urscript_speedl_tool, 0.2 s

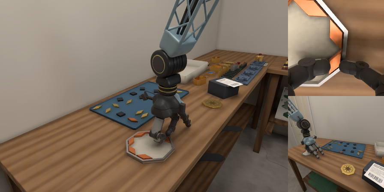R 71 427 601, 0 100 4, 62 -3 78, 13, tips 0 -21 158, 30 114 166, 0 15 161, -30 115 165. Camera 445, -1 41 91, 100 2 0

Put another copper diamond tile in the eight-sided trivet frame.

speedl(in_tool([0.001, 0.003, -0.030, 0.00, 0.00, 0.00]), a=5)
rq_move(230)
set_thumb([0.000, 0.000, 0.000])
set_index([0.000, 0.000, 0.000])
set_middle([0.000, 0.000, 0.000])
set_ring([0.000, 0.000, 0.000])
